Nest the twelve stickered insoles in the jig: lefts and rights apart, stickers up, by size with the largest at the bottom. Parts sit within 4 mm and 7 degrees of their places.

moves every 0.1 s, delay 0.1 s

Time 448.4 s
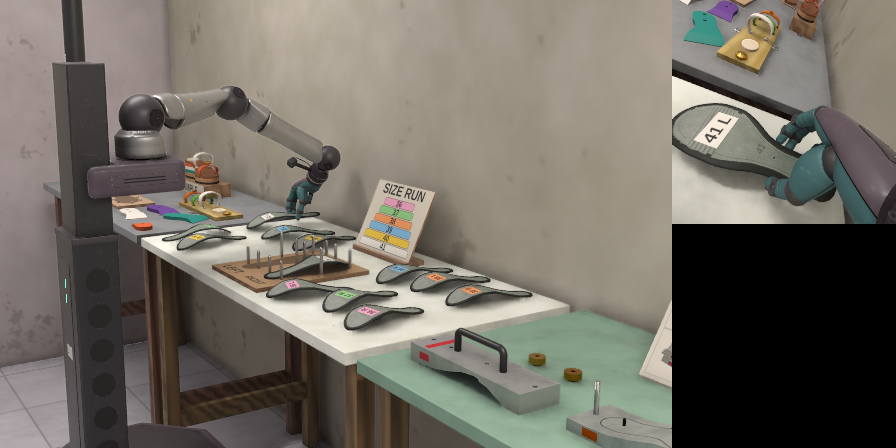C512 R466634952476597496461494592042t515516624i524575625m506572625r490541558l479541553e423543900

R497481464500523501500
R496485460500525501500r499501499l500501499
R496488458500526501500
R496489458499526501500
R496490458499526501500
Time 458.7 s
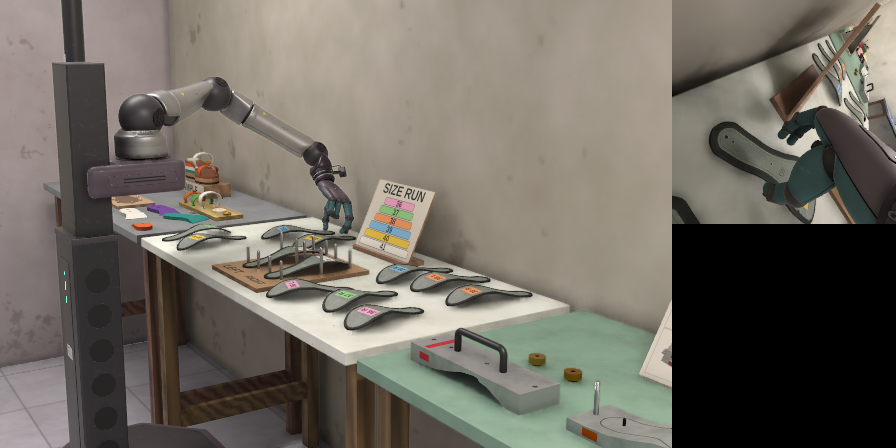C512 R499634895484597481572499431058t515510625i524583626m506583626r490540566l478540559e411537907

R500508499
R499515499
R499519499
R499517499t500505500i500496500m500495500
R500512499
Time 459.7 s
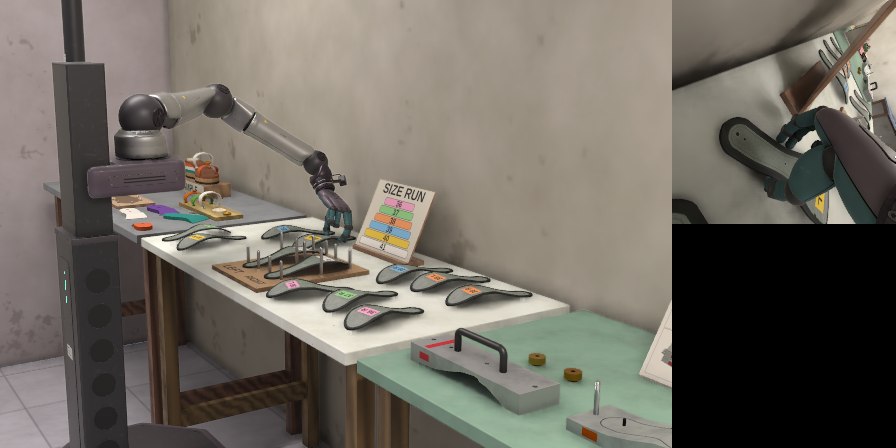C512 R499641895484597481572499431046t515515625i524575626m506576626r490540566l478540559e412542907

Ri500493499
Rt500508499i499497499m500496499
Rt501519497i499494499m500491498r500501498l501500498
Rt502528494i499490497m500488497r500500497
R500498499t502527494i499487497m499488497r500500497l501501497
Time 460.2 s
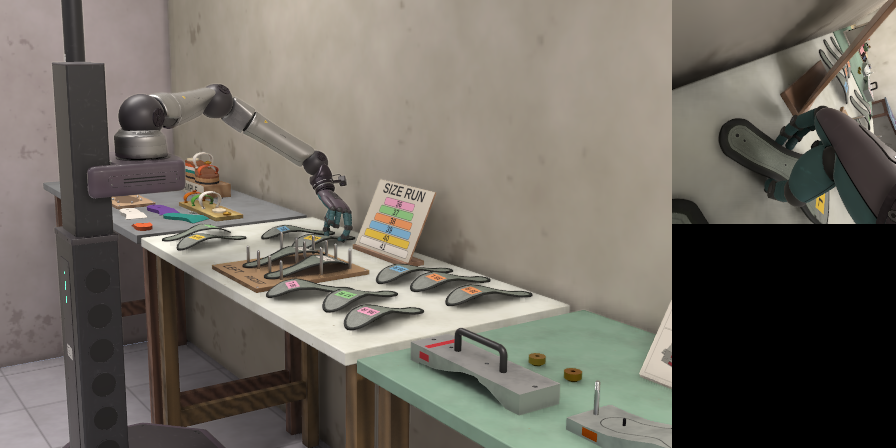C512 R499641895484597481572499431043t515515624i524572625m507575625r490540565l478540559e412542907

R500491499t502527494i498486497m499487497r500500497
R499480499r500500497l500500498
R498464497500497500500r500500497l500500498
R497451494500494500500r500500497l500500498
R494447489500488500500
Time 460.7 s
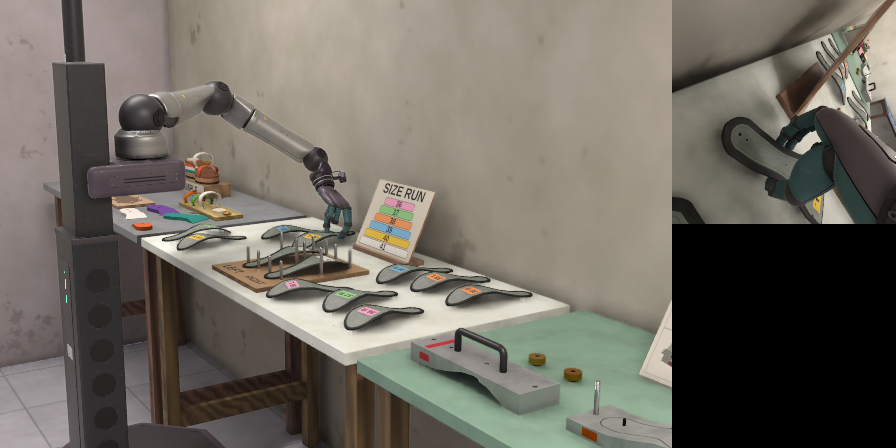C512 R499636895484597481573499431042t515516624i523571625m506574625r490540561l479540555e411539907

R490451483500482500500i499487497r500501497l500501498
R487460480500477500500
R485468478499475500500
R485475477499474500500
R485479477499474501500r500501499l500501499
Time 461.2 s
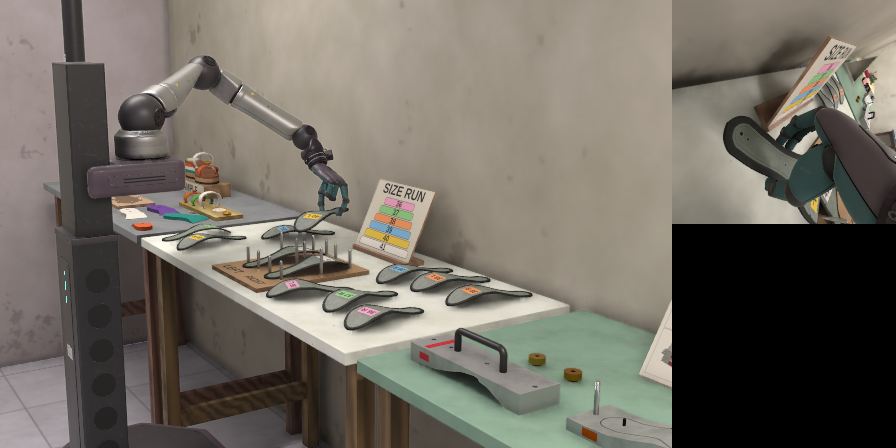C512 R496619890489597478586499449042t515516624i523571625m506574625r490541557l478541552e402520906

R485483476499474501500
R485485477499473500500
R485487477500473500500r499502499
R485488477500473500500
R485489476500474500500
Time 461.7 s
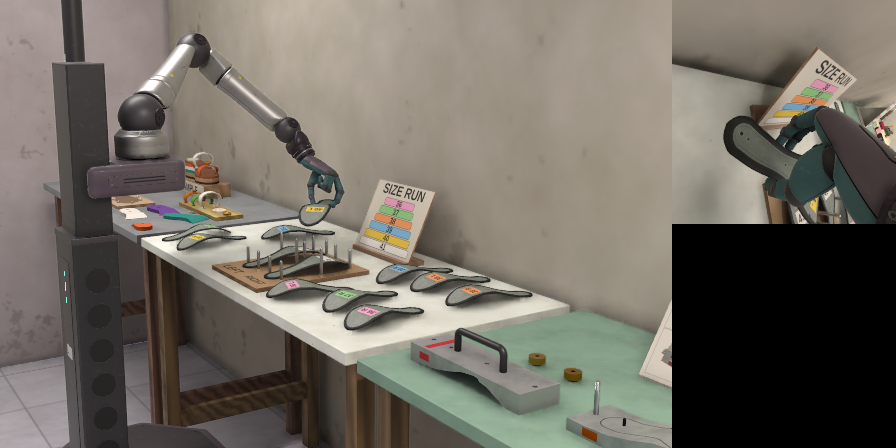C512 R491613881497597474598498482042t515516624i523571625m506574625r490542556l478542551e398504901

R485490476500474500500
R485491476500474500500
R485492476500473500500
R485493476500473500500
R485493476499473500500
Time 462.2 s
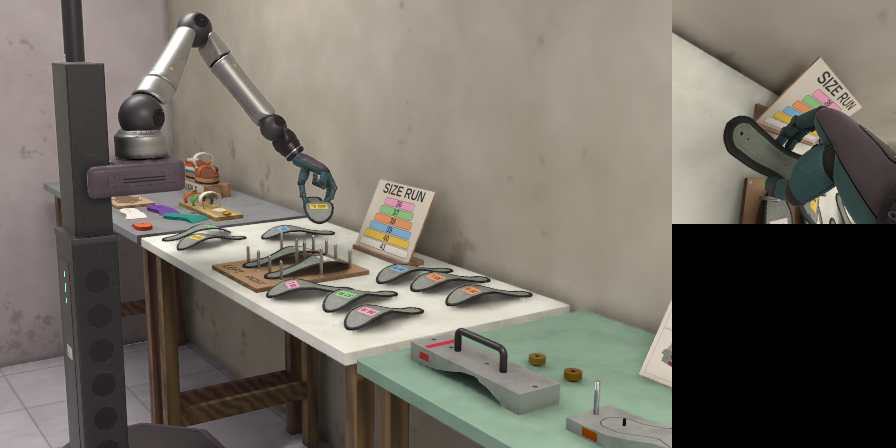C512 R486609872506597475599499517042t515516624i523571625m506574625r490543556l478542551e402490889

R485494476500473500500
R485494476500473500500i499487497m499487495
R485495476500474500500
R485495477500474500500
R485496477500474500500
